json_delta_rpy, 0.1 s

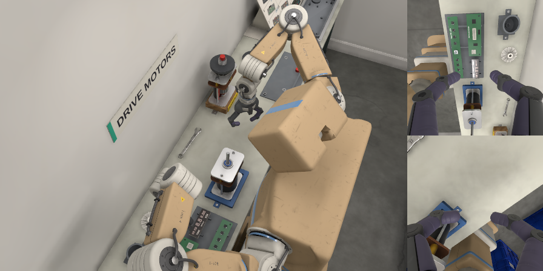R 291 -300 164, 0 1 -100, -70 -72 -1, 42, tips 0 -29 130, 0 29 131. L 296 216 316, 0 0 -100, 100 1 0, 46, tips 0 31 146, 0 -31 146. Base. Camera 4 537 1388, 28 -49 -83, -89 -45 -4

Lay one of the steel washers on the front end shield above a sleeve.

{"right": {"position": {"x": 0.8, "y": -27.9, "z": -5.9}, "grip": 0.34}, "left": {"position": {"x": 0.0, "y": -0.6, "z": 0.1}, "grip": 0.37}}
